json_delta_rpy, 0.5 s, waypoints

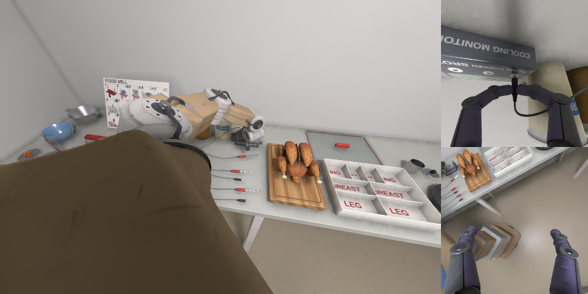R 285 -294 412, 36 39 -85, 48 -86 -18, 126, tips 0 -74 146, 0 74 147. L 420 679 60, 17 75 -64, -98 21 -2, 5, tips 0 11 130, 0 -10 131. Base. Head 67 45. Camera 45 75 646, 28 66 -70, 92 -39 0

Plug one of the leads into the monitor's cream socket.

{"right": {"position": {"x": 0.4, "y": 1.1, "z": 0.2}}, "left": {"position": {"x": 0.6, "y": 0.5, "z": 5.2}, "rotation": {"roll": -5.2, "pitch": 1.2, "yaw": -0.4}, "grip": 0.12, "thumb": {"thumb_x": 0.0, "thumb_y": 6.4, "thumb_z": 0.1}, "index": {"index_x": 0.0, "index_y": -5.9, "index_z": 0.2}}, "base": {"forward": 0.1, "left": -0.1, "turn_left": 0.0}, "head": {"pan": -0.1, "tilt": 0.0}}
